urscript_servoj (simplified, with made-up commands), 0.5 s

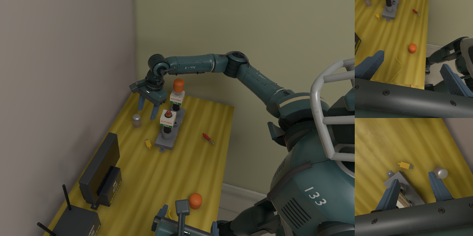R joints 86 63 -80 87 -91 85 -30, 526 -378 1021, 18 11 -98, 79 -60 8, 56. L joints 61 42 -39 112 -67 87 -39, 376 78 1130, -20 -74 -65, -96 27 -2, 110. Torso joints 424. Base. Camera 446 324 1719, -4 -70 -71, -100 -3 8
right: servoj([1.5001, 1.1079, -1.3918, 1.5121, -1.5812, 1.4753, -0.5303])
right: rq_move(125)
left: servoj([1.0581, 0.7357, -0.6787, 1.9608, -1.1616, 1.5256, -0.6762])
left: rq_move(0)
set_torso([0.424])
set_base([0.000, 0.000, 0.0000])

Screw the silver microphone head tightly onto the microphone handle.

right: servoj([1.4813, 0.9228, -1.4401, 1.0732, -1.6146, 1.5388, -1.1178])
set_base([0.000, 0.000, 0.0001])
